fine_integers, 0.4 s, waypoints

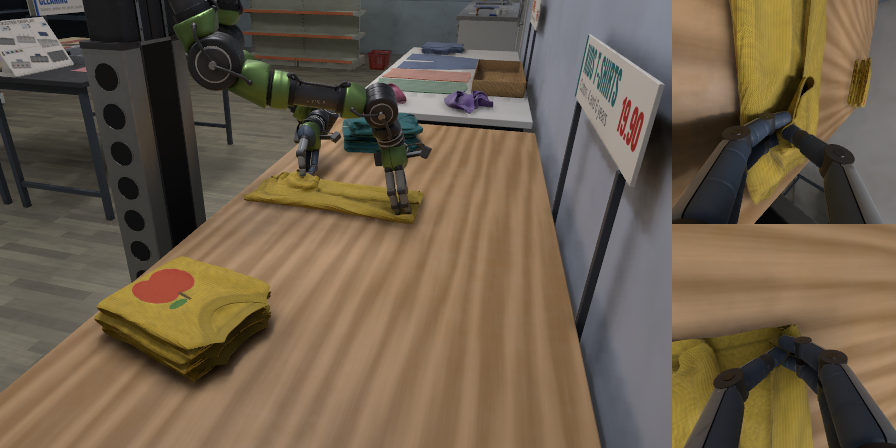R 578 -63 28, 27 -33 -90, -4 -94 33, 0, tips 0 -5 145, 12 2 147, -12 2 147. L 298 45 36, 13 -76 -63, -9 -65 76, 0, tips 0 4 144, 12 -1 147, -12 -5 146. Base. Camera 741 -1092 504, -27 85 -45, 95 30 0
57766,-6252,2833,27696,59,3976,0,0,-470,14480,1151,243,14677,-1152,244,14699,29774,4541,3589,22655,-364,1925,0,0,358,14390,1151,-118,14683,-1152,-461,14637,0,0,0

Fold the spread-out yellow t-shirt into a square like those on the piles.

57773,-5564,3192,27687,61,3982,3928,0,-3124,14547,1151,2976,14607,-1151,2928,14617,29821,5713,3940,23649,-326,1932,2967,0,2539,14554,1151,-2452,14643,-1152,-2386,14635,-1,-1,0
